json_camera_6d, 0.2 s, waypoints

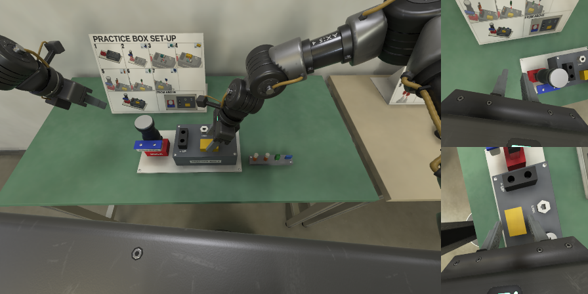R -33 -22 600, -44 47 76, -1 -85 52, 53. L -365 -130 540, 17 11 98, 93 32 -20, 27. Head 5 58. Camera 621, 0 -53 -85
{"right": {"position": [-0.033, -0.022, 0.600], "rotation": [-0.897, -0.223, -0.381, -0.011, -0.852, 0.524], "gripper": 0.053}, "left": {"position": [-0.365, -0.130, 0.540], "rotation": [0.338, -0.940, 0.049, 0.926, 0.323, -0.196], "gripper": 0.027}, "head": [0.080, 1.018]}

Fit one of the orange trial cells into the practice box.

{"right": {"position": [-0.008, -0.035, 0.577], "rotation": [-0.898, -0.280, -0.341, 0.066, -0.850, 0.523], "gripper": 0.027}, "left": {"position": [-0.364, -0.130, 0.540], "rotation": [0.340, -0.939, 0.048, 0.925, 0.325, -0.196], "gripper": 0.027}, "head": [0.080, 1.018]}
